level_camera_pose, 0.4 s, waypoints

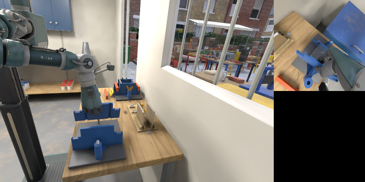R -160 320 539, -5 83 55, 34 53 -77, 5, tips 17 35 124, 22 55 127, 4 54 126, -13 52 123, -27 49 109. Base. Camera 478, 2 38 93, 100 -6 0
R460580385495583555534553423005t500500500i500500500m500500500r500500500l500500500 B500500500

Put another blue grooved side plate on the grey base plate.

R460580385495583556534554423000t503534483i498478490m500488493r502493497
